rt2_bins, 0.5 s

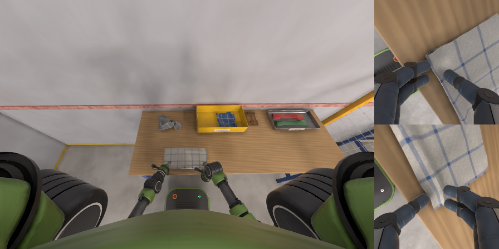R 309 -125 30, 50 0 -86, 81 -34 47, 21, tips 0 -20 146, 12 19 147, -12 18 146. L 309 151 30, 34 0 -94, 81 -50 30, 20, tips 0 19 145, 12 -17 146, -12 -18 147. Base. Head 0 58. Camera 99 0 978, 53 0 -85, 0 -100 0

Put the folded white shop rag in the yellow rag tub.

0 121 128 129 128 128 128 186 128 123 128 128 132 128 128 132 128 121 128 129 128 128 128 186 128 134 128 128 122 128 128 122 128 128 128 128 128 128
